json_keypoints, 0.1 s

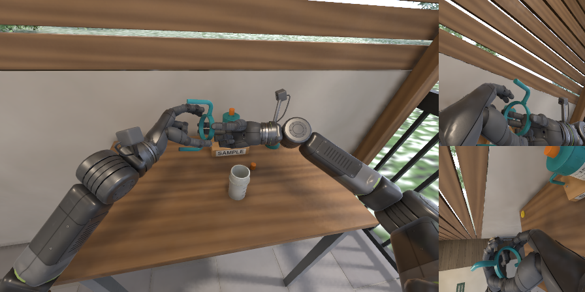R 514 -125 253, -14 95 27, 80 27 -53, 61, tips 14 9 124, 24 84 126, 6 85 125, -10 43 56, -22 41 51. L 513 -108 258, 13 -95 -28, -91 0 -42, 80, tips 15 1 125, 24 -94 125, 6 -94 125, -10 -40 62, -21 -39 58. Camera 157 -29 486, 74 -26 -62, -30 -95 5
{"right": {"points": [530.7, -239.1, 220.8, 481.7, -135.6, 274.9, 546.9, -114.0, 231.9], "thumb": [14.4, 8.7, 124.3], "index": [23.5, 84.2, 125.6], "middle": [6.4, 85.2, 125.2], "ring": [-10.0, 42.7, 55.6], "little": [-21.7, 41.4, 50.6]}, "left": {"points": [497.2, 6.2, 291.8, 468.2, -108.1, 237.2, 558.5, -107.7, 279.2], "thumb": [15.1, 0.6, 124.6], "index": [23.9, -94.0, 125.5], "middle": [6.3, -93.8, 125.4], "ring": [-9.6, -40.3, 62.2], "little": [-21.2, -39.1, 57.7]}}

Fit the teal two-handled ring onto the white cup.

{"right": {"points": [532.3, -253.5, 221.7, 488.7, -147.0, 269.2, 542.5, -130.1, 234.2], "thumb": [15.1, 25.8, 122.6], "index": [22.6, 75.2, 125.3], "middle": [6.4, 77.2, 124.4], "ring": [-10.1, 43.1, 55.4], "little": [-21.0, 40.6, 51.1]}, "left": {"points": [494.5, 26.1, 297.5, 465.3, -88.2, 242.8, 556.1, -87.7, 285.1], "thumb": [15.0, 0.4, 124.6], "index": [23.8, -94.2, 125.4], "middle": [6.3, -94.1, 125.4], "ring": [-9.6, -40.3, 63.7], "little": [-21.2, -39.1, 59.7]}}
